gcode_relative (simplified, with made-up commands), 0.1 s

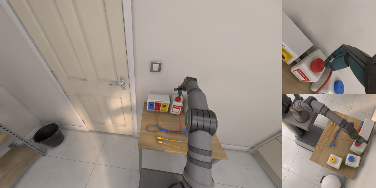R 666 -70 210, 2 -9 -100, 100 0 2, 0, tips 10 34 104, 13 48 105, 6 38 53. Base. Camera 22 170 700, 78 10 -62, 13 -99 0

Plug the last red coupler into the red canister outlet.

G91 G1 X0.2 Y0.1 Z3.6
